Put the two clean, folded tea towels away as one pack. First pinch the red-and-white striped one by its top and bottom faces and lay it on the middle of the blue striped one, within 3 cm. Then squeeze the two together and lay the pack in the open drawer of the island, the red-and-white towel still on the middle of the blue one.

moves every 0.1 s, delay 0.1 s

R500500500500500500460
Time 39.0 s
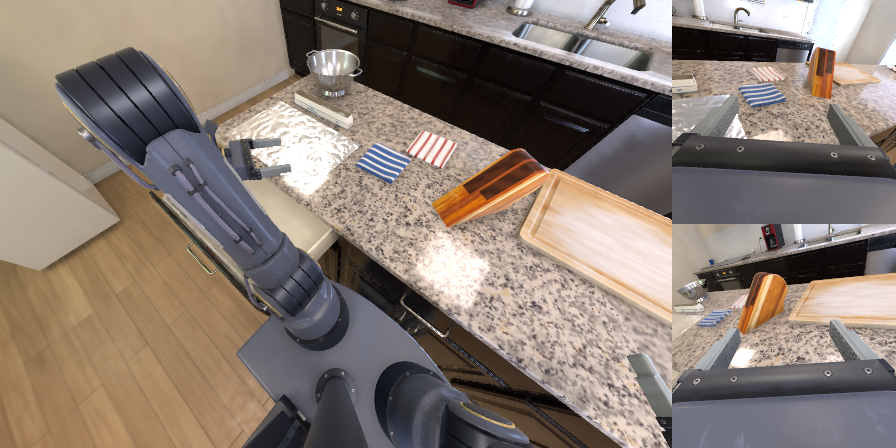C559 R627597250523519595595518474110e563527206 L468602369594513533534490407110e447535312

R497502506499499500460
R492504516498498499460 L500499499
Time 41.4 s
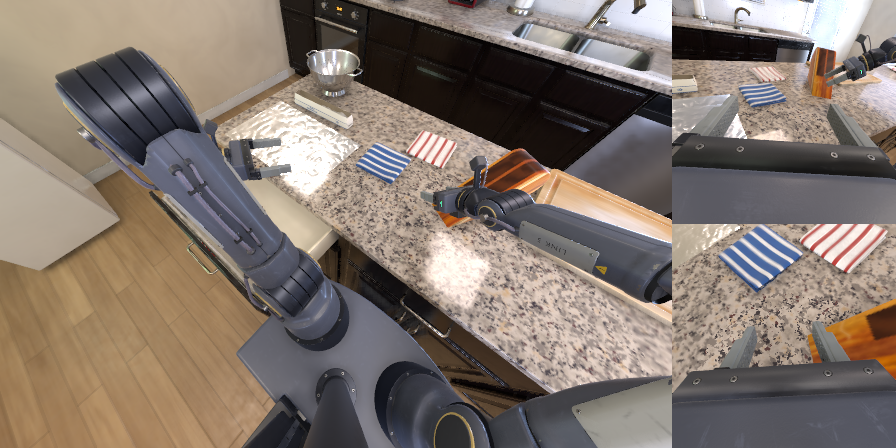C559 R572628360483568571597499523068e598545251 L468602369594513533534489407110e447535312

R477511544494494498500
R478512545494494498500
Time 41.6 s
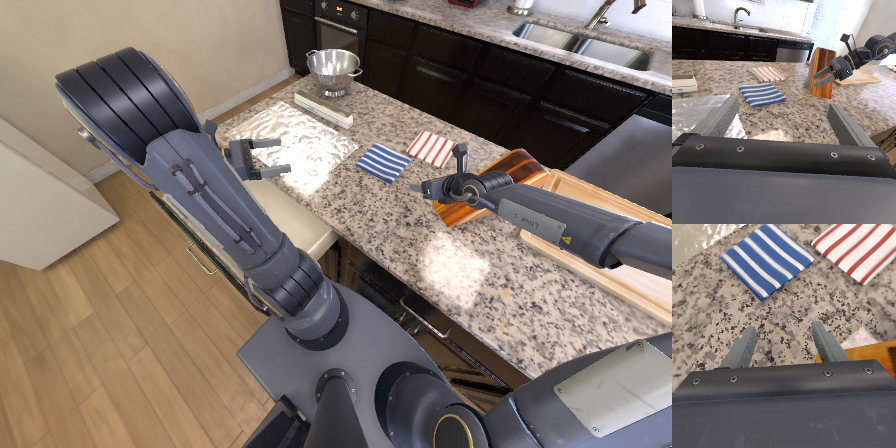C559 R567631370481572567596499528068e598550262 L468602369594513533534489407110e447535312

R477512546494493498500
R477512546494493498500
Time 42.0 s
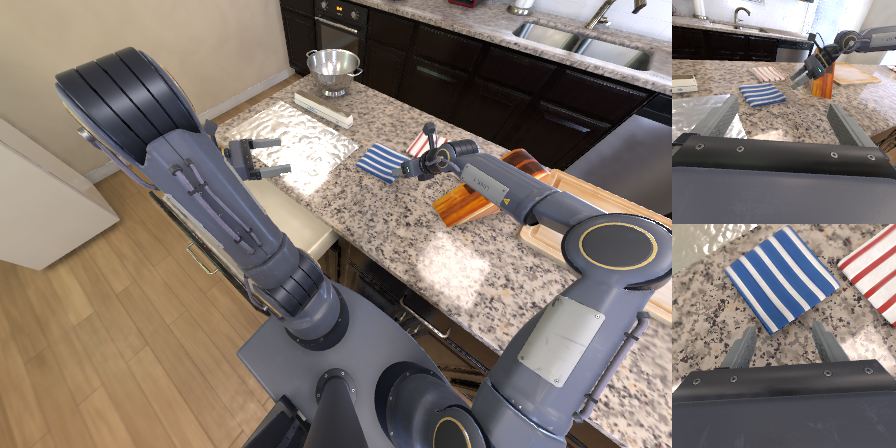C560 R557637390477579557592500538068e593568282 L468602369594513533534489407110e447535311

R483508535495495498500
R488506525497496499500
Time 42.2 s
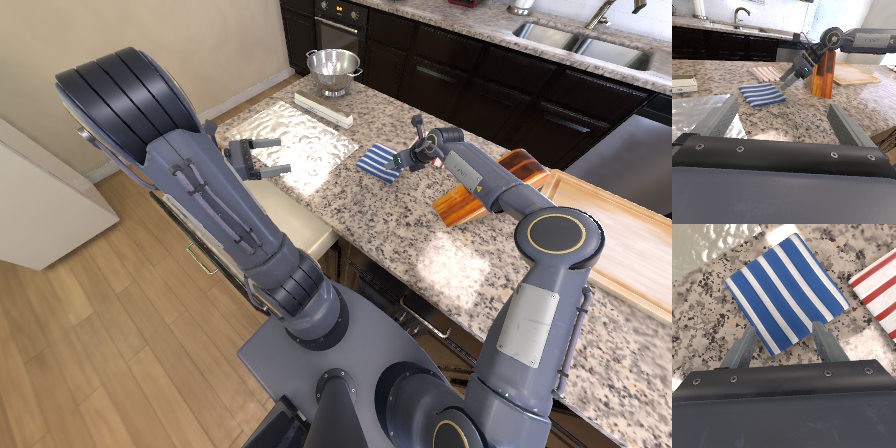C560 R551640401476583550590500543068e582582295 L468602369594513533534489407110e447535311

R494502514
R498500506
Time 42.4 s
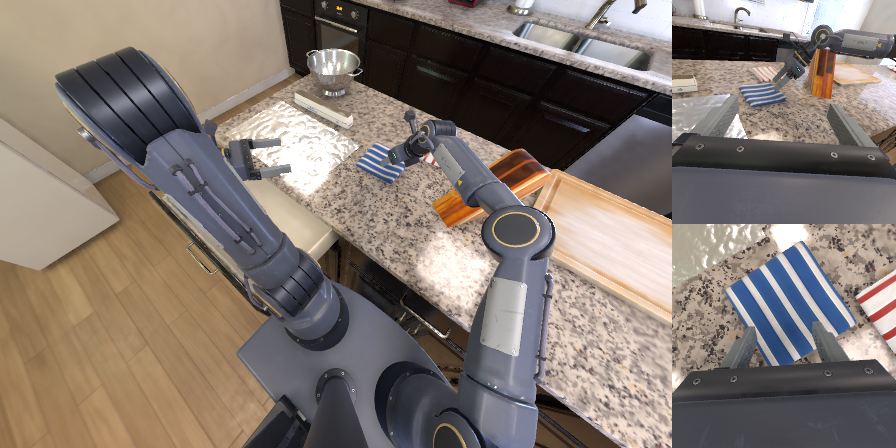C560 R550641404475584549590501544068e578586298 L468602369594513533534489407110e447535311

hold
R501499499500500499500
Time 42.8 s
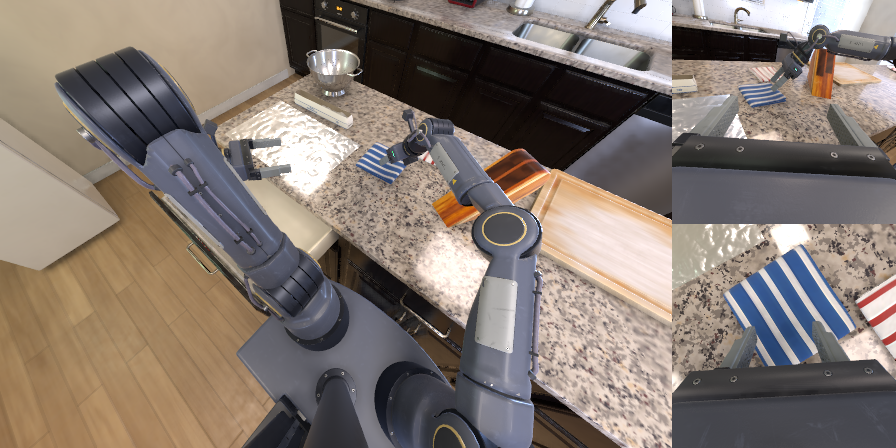C560 R550641405476584549590500544068e577587299 L468602369594513533534489407110e447535311

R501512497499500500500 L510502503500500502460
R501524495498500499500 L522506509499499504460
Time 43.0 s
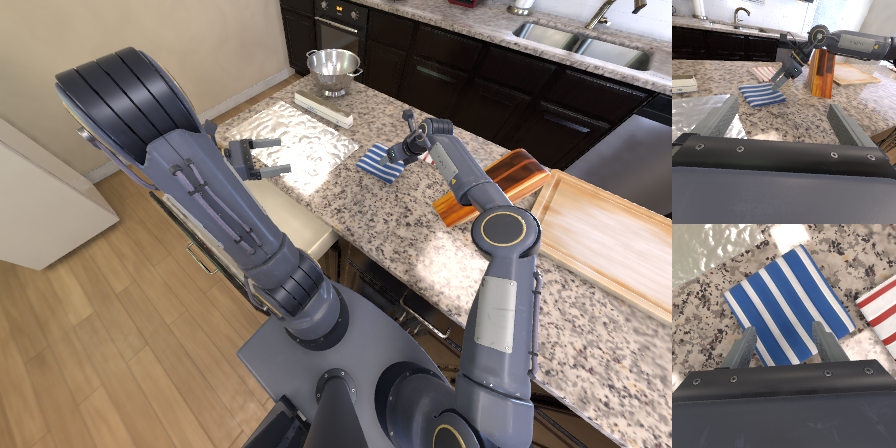C560 R550643405476584549590500544068e577588299 L470603370593514533534490407110e448535311

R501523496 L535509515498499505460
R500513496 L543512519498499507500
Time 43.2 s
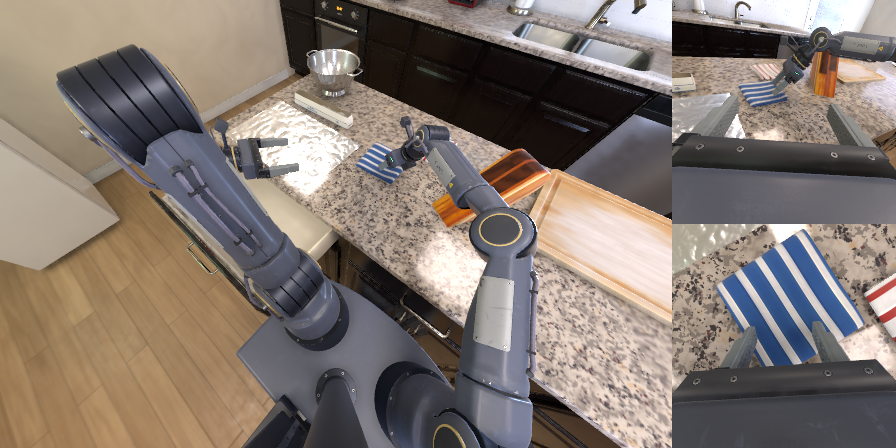C560 R550649404476585548590500544068e577590299 L477605373593518533535490407095e449534311

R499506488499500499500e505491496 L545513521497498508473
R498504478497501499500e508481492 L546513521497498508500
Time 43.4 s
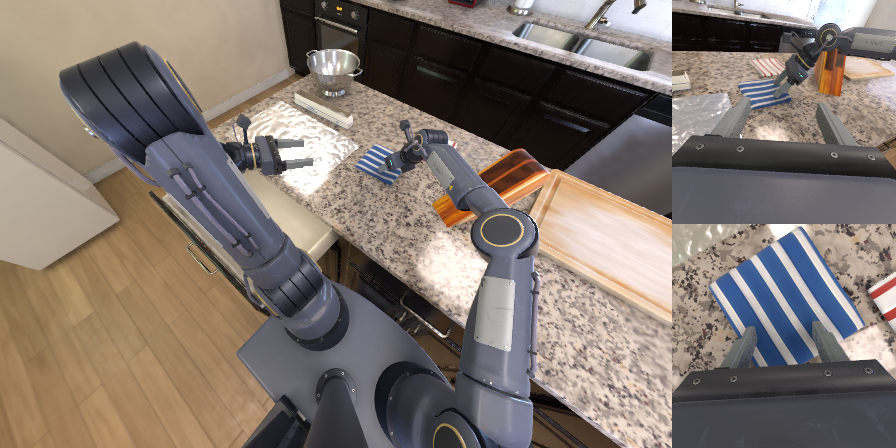C560 R550649404476584548590500544068e578590299 L484607377592522533536490407073e450534311

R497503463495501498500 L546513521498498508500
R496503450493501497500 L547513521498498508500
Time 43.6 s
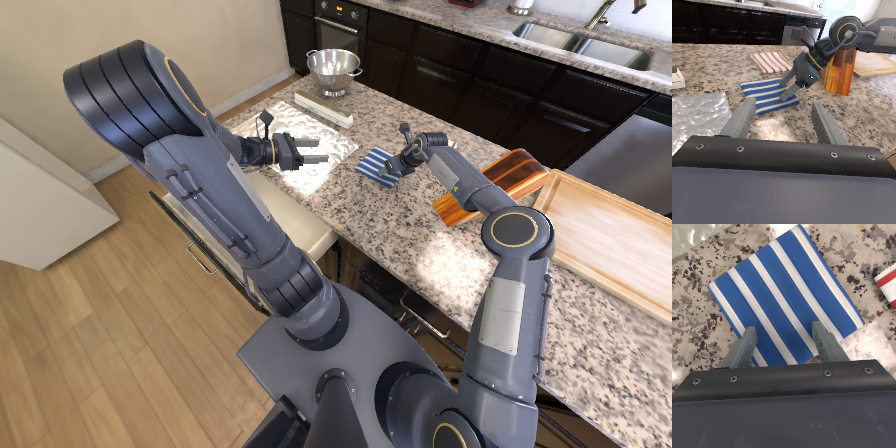C560 R549649396478586545590500543068e582581295 L497611383589530534538490408068e451534312

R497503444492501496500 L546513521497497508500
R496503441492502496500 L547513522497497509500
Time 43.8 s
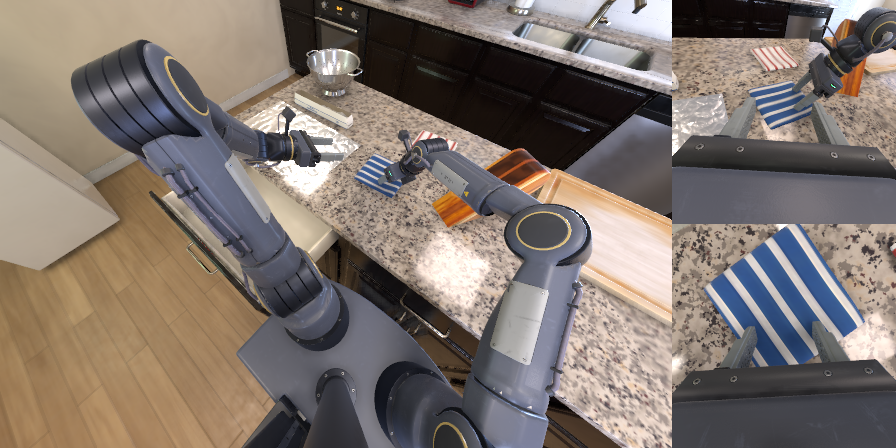C560 R548649384481589541590500543068e585572290 L508614388587536535540490409068e450535315

R496503442494502497500 L545512522498498508500
R496503441495501498500 L547513522498498508500
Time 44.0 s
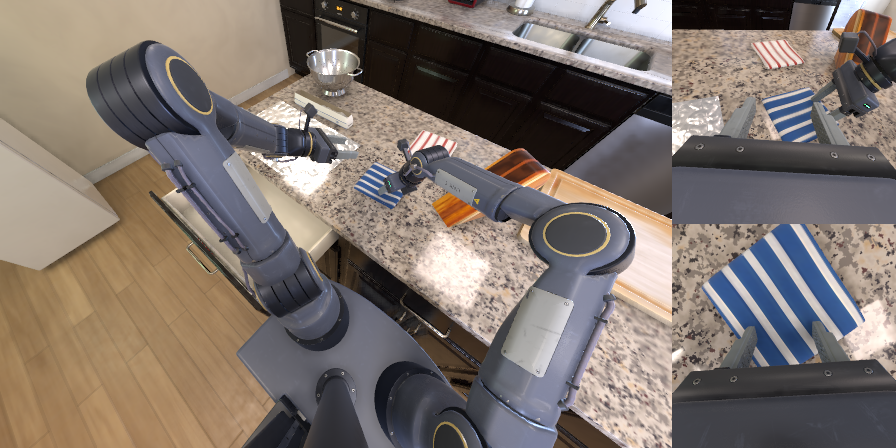C560 R547649375483591538591500541068e585569287 L515616392585540535542491410068e450536317

R496503442496501499500e501468474 L547513522497498508500
R496503443496501499500 L546512521498498508500
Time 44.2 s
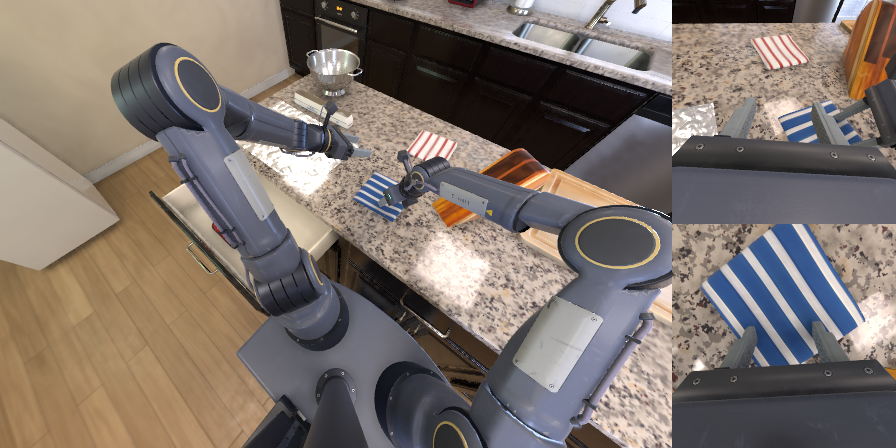C560 R546650360484592536591500540068e587557278 L528620398581547535543492410068e451541327

R496503443496501499500 L545513521498498508500
R496503443497502499500 L546513522497498508500
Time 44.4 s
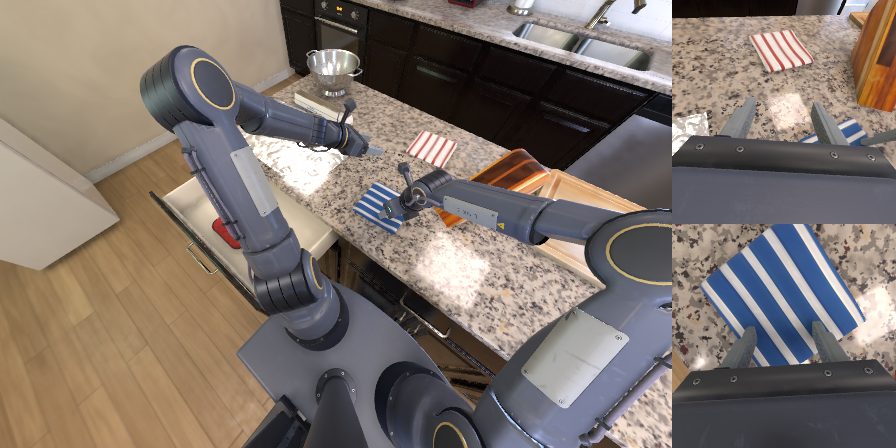C560 R545650352485593535592500540068e587554275 L536623401579551535544493411068e452542330

R496502444497502499500 L547512522498498508500
R496502447497501499500 L546512522498498508500
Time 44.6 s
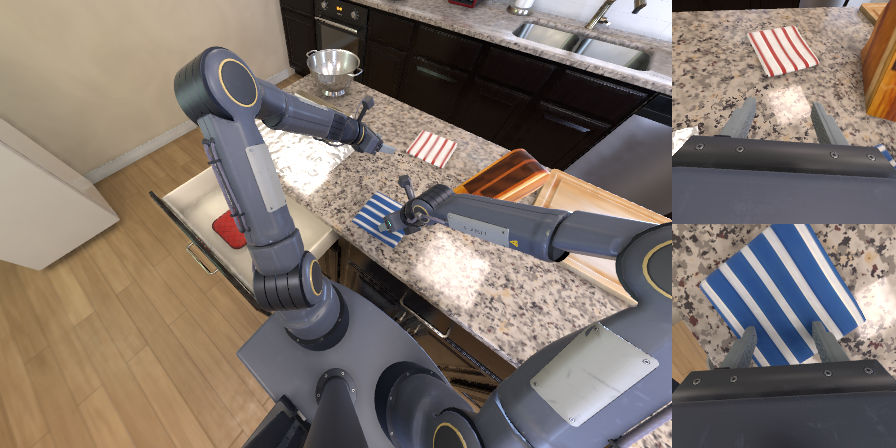C560 R544650340486593534592500538068e586548269 L546626406575557534546493411068e458545337

R497503460 L545513522498498508500
R498503473498501499500 L546513522498498508500
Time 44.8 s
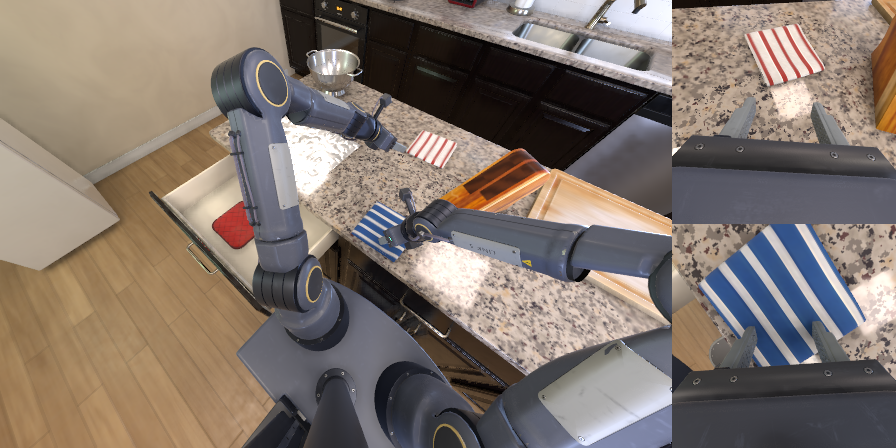C559 R543650328487594533592500538068e584542261 L559629413570563534547495412068e475548344

R500503485 L545513522497497508500
R500502493499500500500 L545513521497498508500
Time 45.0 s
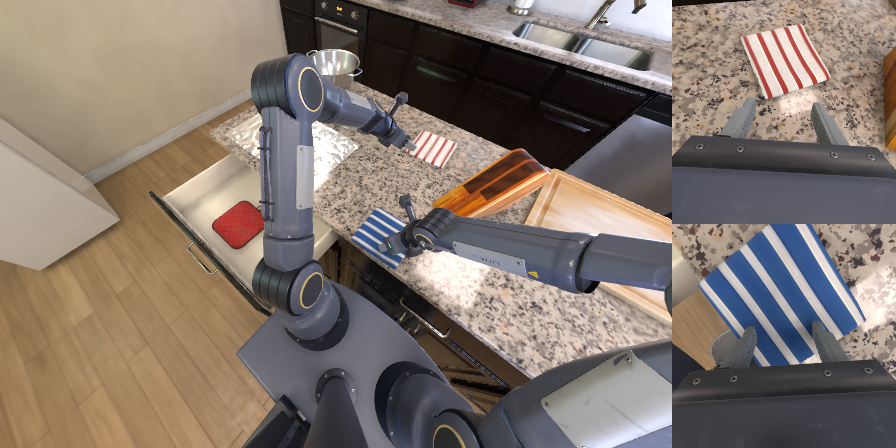C560 R543650326487594532593500537068e583541260 L568633418566568533549495413068e489551346

L546512521498498508500
L546512522498498509500
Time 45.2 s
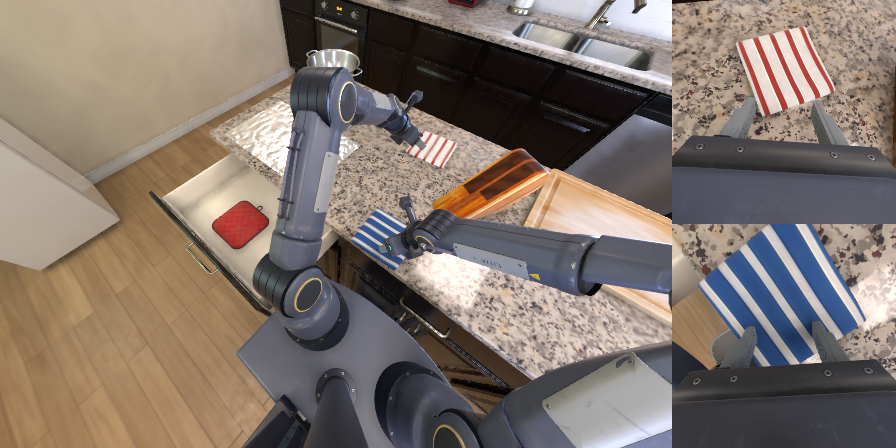C560 R543650325487594532593500537068e583541260 L576635421562571533550496413068e496553346

L543511520499498508500
L540511518499498507500
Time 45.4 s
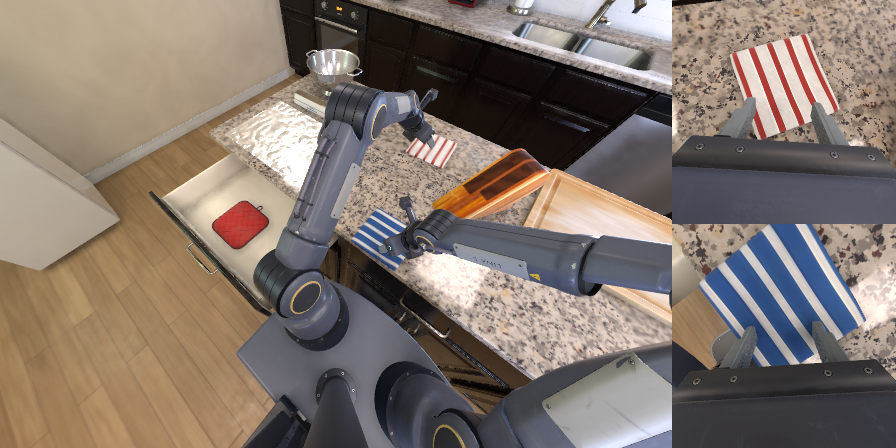C560 R543650325487594532593500537068e583541259 L586637426557576532551498414068e510560346

L530508514499499505500
L520505508499500503500
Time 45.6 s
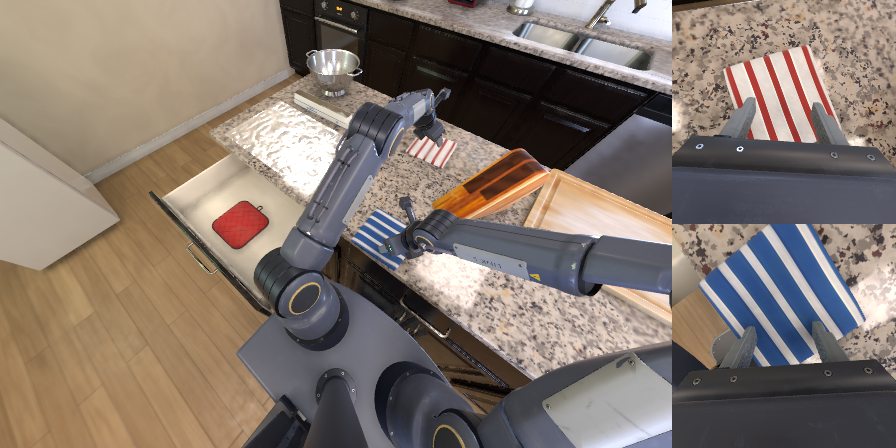C560 R543650325487594532593500537068e583541259 L594640430553579532552499415068e520570347

L509502504
hold
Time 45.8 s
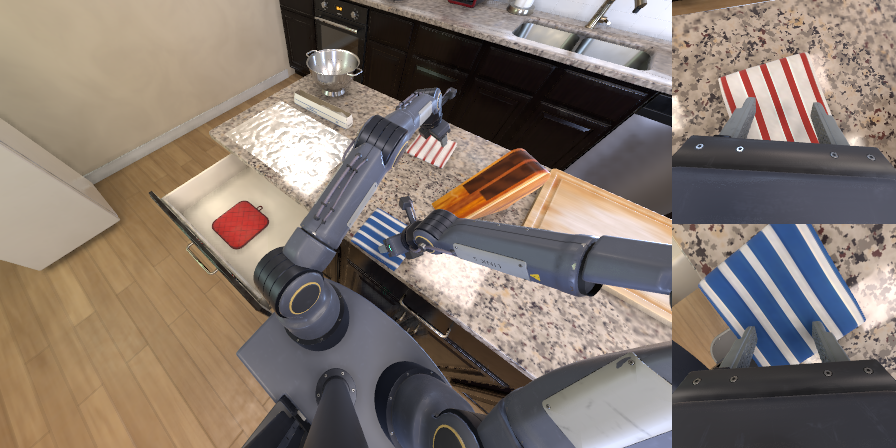C560 R543650325487594532593500537068e583541259 L598641432552580531552500415068e524578349

hold
hold
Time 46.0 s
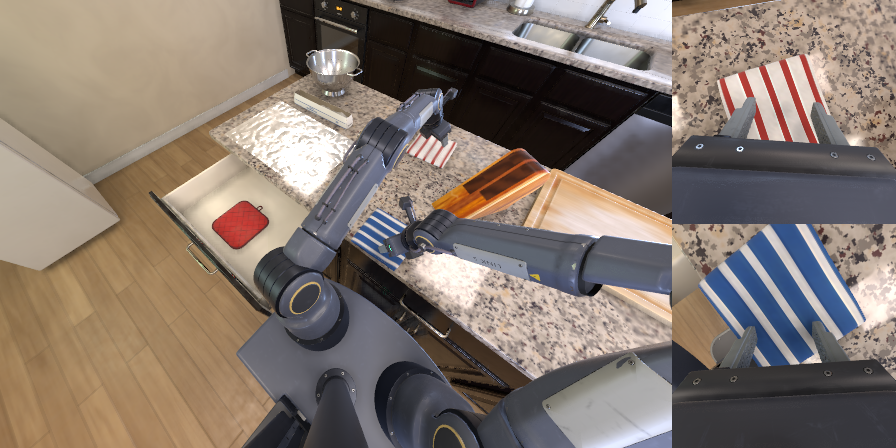C560 R543650325487594532593500537068e583541259 L598641432552580531552500415068e525580349

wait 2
L499498498
hold
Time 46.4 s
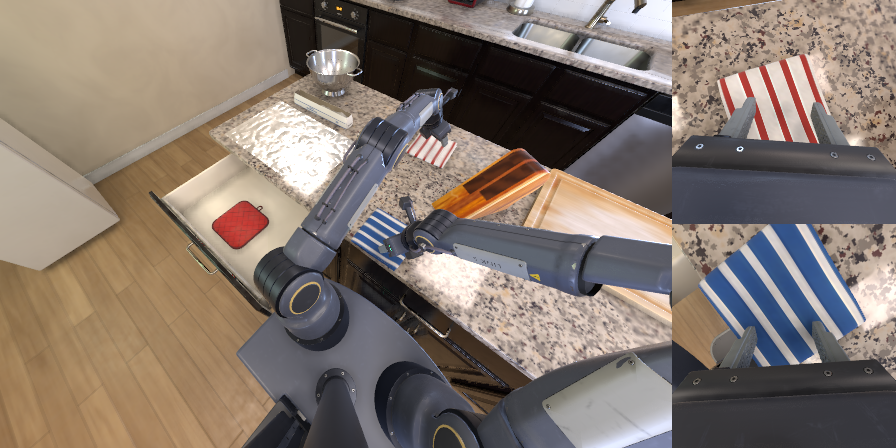C560 R543650325487594532593500537068e583541259 L598641432552580531552500415068e525579349

hold
hold
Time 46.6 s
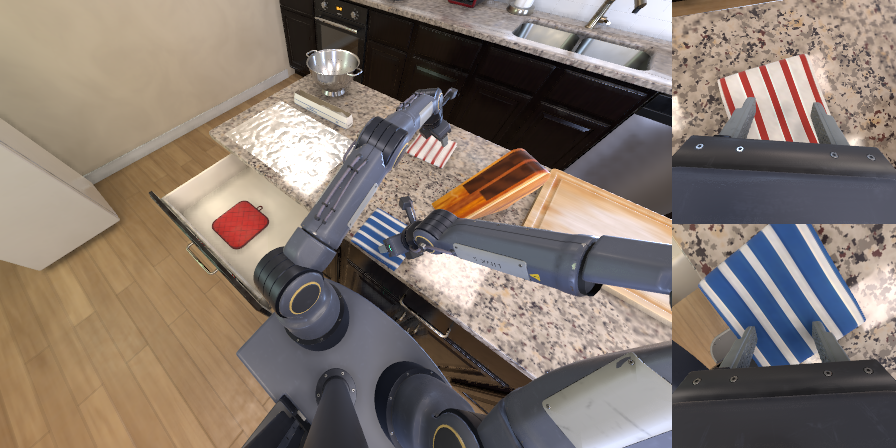C560 R543650325487594532593500537068e583541259 L598641432552580531552500415068e525579349

L501512501501499499500
L503524503502499498500
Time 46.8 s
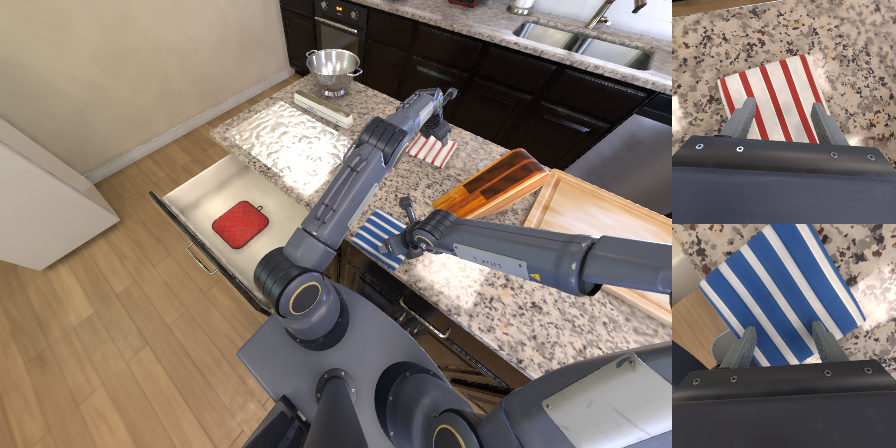C560 R543650325487594532593500537068e583541259 L598641432552579532552500415068e525580349

L502523503502500498500
L499512500
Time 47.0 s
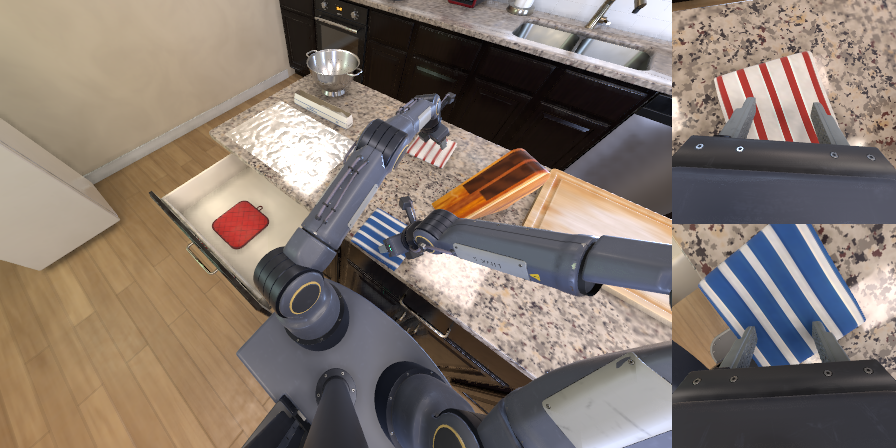C560 R543650325487594532593500537068e583541259 L598646433553579533553500415068e525582350

L491505495500501501500
L481504490498501503500
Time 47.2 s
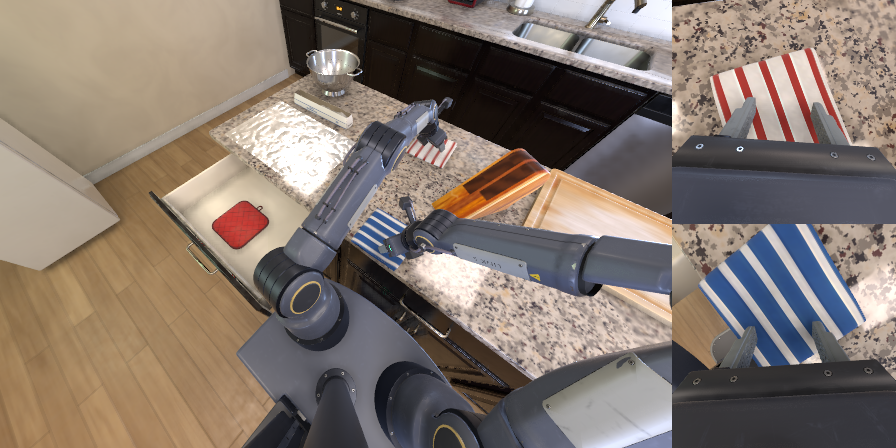C560 R543650325487594532593500537068e583541259 L599649433554577534553500415068e525582350

L469503484497501505500
L459503478497502506500
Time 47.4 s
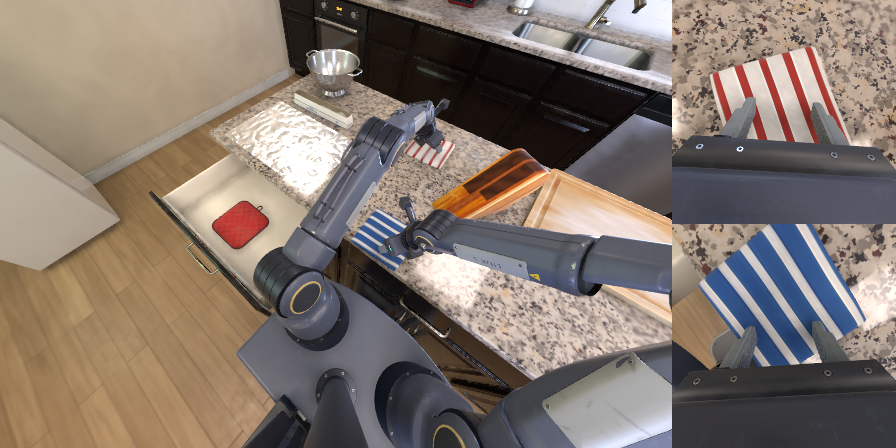C559 R543650325487594532593500537068e583541260 L595649432553578532552500415068e523578350

L453502475496502507500
L452502474496502507500
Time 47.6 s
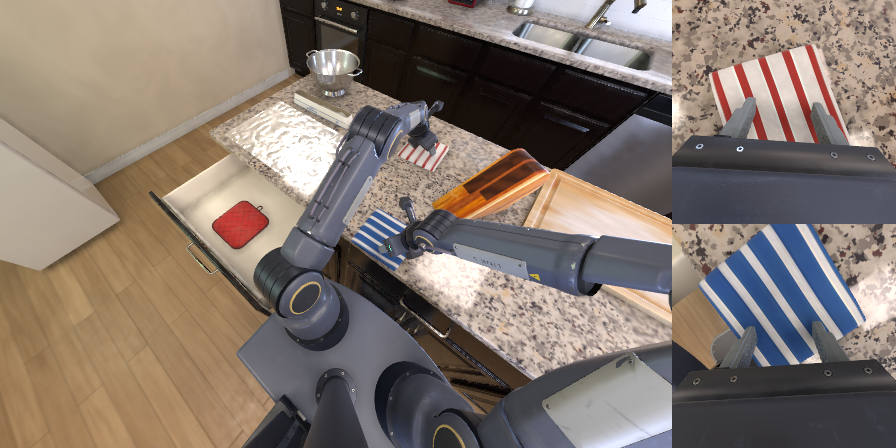C559 R543650325487594532593500537068e583541260 L587649427551581530551500414068e519571348

L454502474496503507500
L454502473496503507500
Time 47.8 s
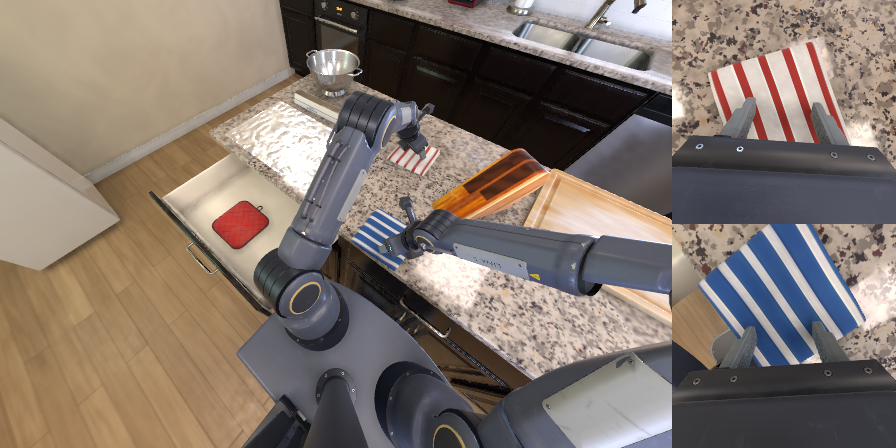C559 R543650325487594532593500537068e583541260 L577649422547584527550500414068e514563346

L453502472496502507500
L455502471496502507500
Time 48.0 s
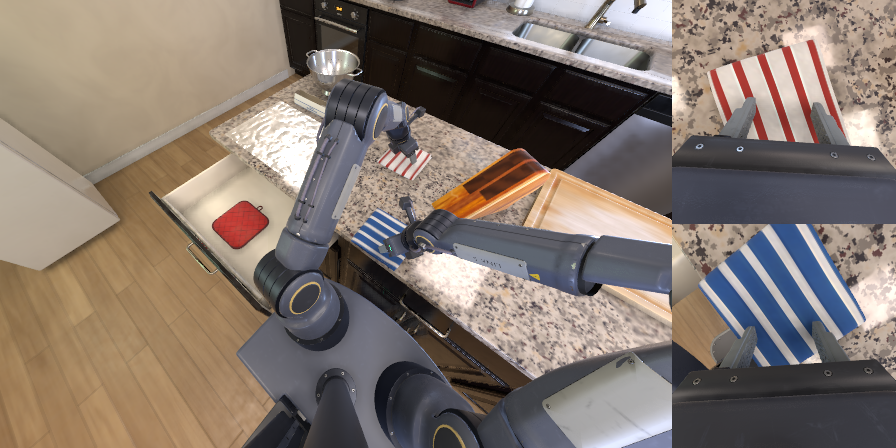C559 R543650325487594532593500537068e583541260 L564649415543587524548500412068e506554343

L455502470496502507500e478480489
L456502470496502507500e478481488
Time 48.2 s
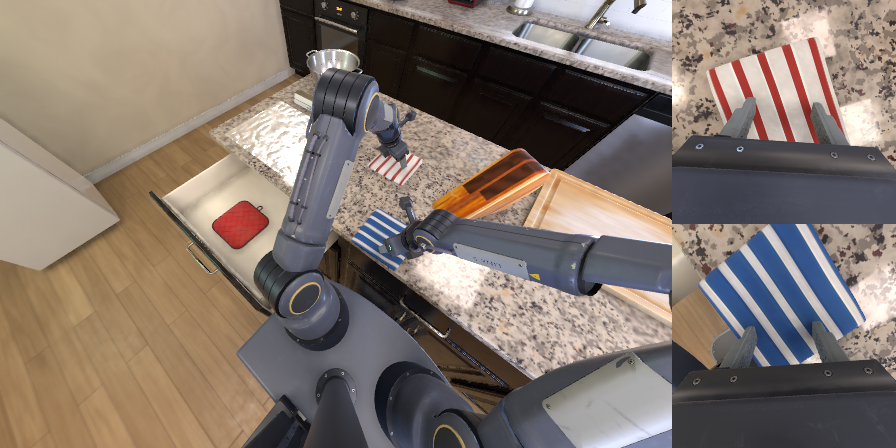C559 R543650325487594532593500537068e583541260 L555649409539590521547500412068e501549340

L456502469497501506500
L459502469498501504500
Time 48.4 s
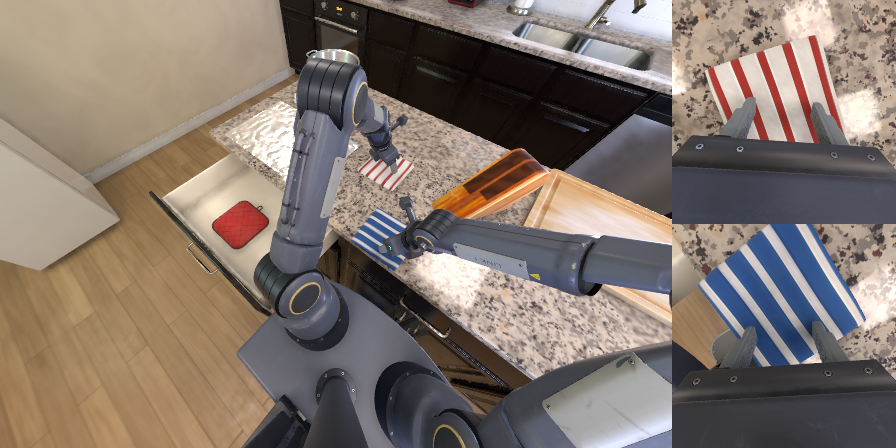C559 R543650325487594532593500537068e583541260 L548650405536591519546500411068e498547339

L458501468498501503500
L458501468498500503500
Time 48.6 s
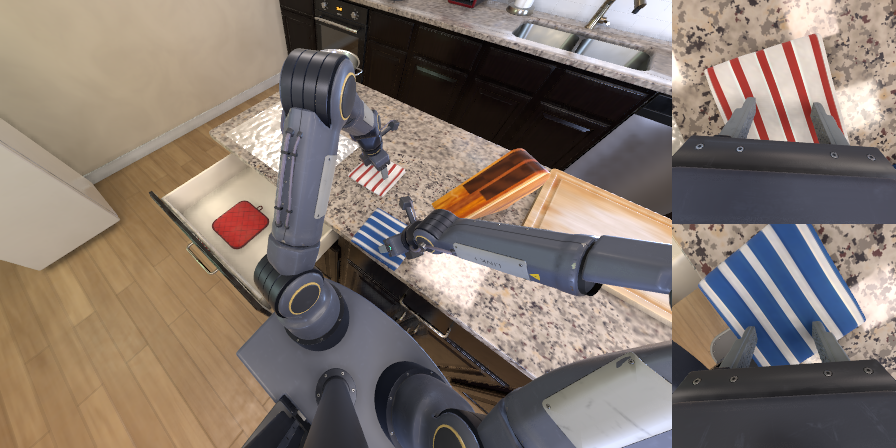C559 R543650325487594532593500537068e583541260 L539650398534592518546500411068e493543335

L458501467
L459501466499500502500
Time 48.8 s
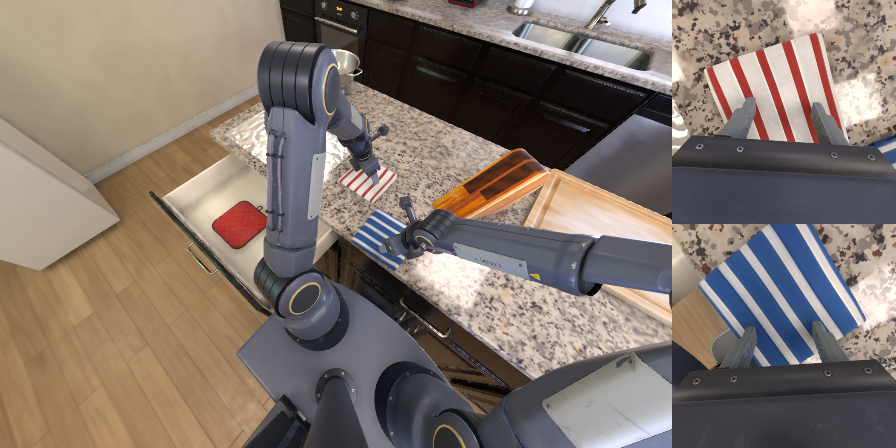C559 R543650325487594532593500537068e583541260 L528650390532593517546500411068e484538330

L461502466498500502500
L461502465498500503500
